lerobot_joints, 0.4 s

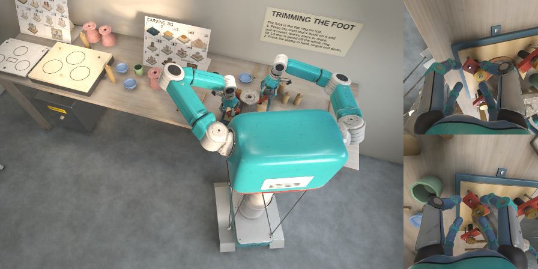R joints 73 32 -60 89 81 -91 -52, 473 -72 109, -4 13 -99, -50 86 13, 49, tips 0 -31 123, 31 0 123, 0 31 123, -32 0 123. L joints 98 57 -99 126 -92 59 102, 370 151 109, 6 -12 -99, 97 25 2, 50, tips 0 32 123, 31 0 123, 0 -31 123, -31 0 123. Torso joints 392. Base. Camera -471 360 1256, 52 -3 -86, -7 -100 0
{"right_j1.pos": 72.9, "right_j2.pos": 32.0, "right_j3.pos": -60.1, "right_j4.pos": 89.0, "right_j5.pos": 81.2, "right_j6.pos": -91.2, "right_j7.pos": -52.4, "right_grip.pos": 39, "right_thumb_x.pos": 0.0, "right_thumb_y.pos": -31.1, "right_thumb_z.pos": 123.0, "right_index_x.pos": 30.8, "right_index_y.pos": 0.0, "right_index_z.pos": 122.8, "right_middle_x.pos": 0.0, "right_middle_y.pos": 31.2, "right_middle_z.pos": 123.0, "right_ring_x.pos": -31.6, "right_ring_y.pos": 0.0, "right_ring_z.pos": 122.8, "left_j1.pos": 97.5, "left_j2.pos": 57.0, "left_j3.pos": -99.2, "left_j4.pos": 125.7, "left_j5.pos": -92.4, "left_j6.pos": 58.6, "left_j7.pos": 101.9, "left_grip.pos": 39, "left_thumb_x.pos": 0.0, "left_thumb_y.pos": 31.6, "left_thumb_z.pos": 123.1, "left_index_x.pos": 30.9, "left_index_y.pos": 0.0, "left_index_z.pos": 123.2, "left_middle_x.pos": 0.0, "left_middle_y.pos": -31.4, "left_middle_z.pos": 123.0, "left_ring_x.pos": -31.1, "left_ring_y.pos": 0.0, "left_ring_z.pos": 122.8, "t1.pos": 392.4, "forward.pos": 0.0, "left.pos": 0.0, "turn_left.pos": 0.0}

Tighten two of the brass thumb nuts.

{"right_j1.pos": 73.7, "right_j2.pos": 31.3, "right_j3.pos": -62.5, "right_j4.pos": 87.4, "right_j5.pos": 81.7, "right_j6.pos": -89.0, "right_j7.pos": -103.7, "right_grip.pos": 39, "right_thumb_x.pos": 0.0, "right_thumb_y.pos": -31.3, "right_thumb_z.pos": 123.1, "right_index_x.pos": 30.5, "right_index_y.pos": 0.0, "right_index_z.pos": 122.3, "right_middle_x.pos": 0.0, "right_middle_y.pos": 31.0, "right_middle_z.pos": 123.1, "right_ring_x.pos": -31.6, "right_ring_y.pos": 0.0, "right_ring_z.pos": 122.7, "left_j1.pos": 96.5, "left_j2.pos": 55.4, "left_j3.pos": -99.8, "left_j4.pos": 124.5, "left_j5.pos": -93.6, "left_j6.pos": 57.8, "left_j7.pos": 154.3, "left_grip.pos": 40, "left_thumb_x.pos": 0.0, "left_thumb_y.pos": 31.1, "left_thumb_z.pos": 123.2, "left_index_x.pos": 31.2, "left_index_y.pos": 0.0, "left_index_z.pos": 123.3, "left_middle_x.pos": 0.0, "left_middle_y.pos": -31.7, "left_middle_z.pos": 123.0, "left_ring_x.pos": -30.6, "left_ring_y.pos": 0.0, "left_ring_z.pos": 123.1, "t1.pos": 393.4, "forward.pos": 0.0, "left.pos": 0.0, "turn_left.pos": 0.0}
